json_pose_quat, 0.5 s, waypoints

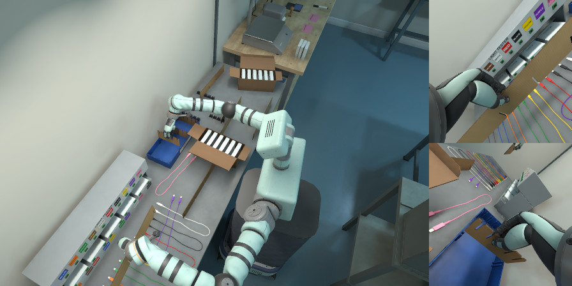R 633 -144 122, 1 5 -100, 21 98 5, 0, tips 13 34 104, 20 45 105, 5 46 105. L 516 483 243, 0 0 -100, -99 10 0, 0, tips 13 -34 104, 20 -46 106, 6 -44 106. Base. Camera 156 661 1348, 15 -56 -81, -95 -31 3
{"right": {"position": [0.633, -0.144, 0.122], "rotation": [0.001, 0.104, 0.994, 0.023], "gripper": 0.000, "thumb": [0.013, 0.034, 0.104], "index": [0.020, 0.045, 0.105], "middle": [0.005, 0.046, 0.105]}, "left": {"position": [0.516, 0.483, 0.243], "rotation": [0.001, -0.670, 0.742, 0.000], "gripper": 0.000, "thumb": [0.013, -0.034, 0.104], "index": [0.020, -0.046, 0.106], "middle": [0.006, -0.044, 0.106]}, "base": [0.000, 0.000, 0.000]}

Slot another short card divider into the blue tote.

{"right": {"position": [0.632, -0.142, 0.100], "rotation": [0.008, 0.108, 0.994, 0.013], "thumb": [0.014, 0.043, 0.102], "index": [0.019, 0.041, 0.104], "middle": [0.005, 0.043, 0.104]}, "left": {"position": [0.516, 0.483, 0.242], "thumb": [0.014, -0.042, 0.101], "index": [0.019, -0.042, 0.104], "middle": [0.005, -0.040, 0.103]}}
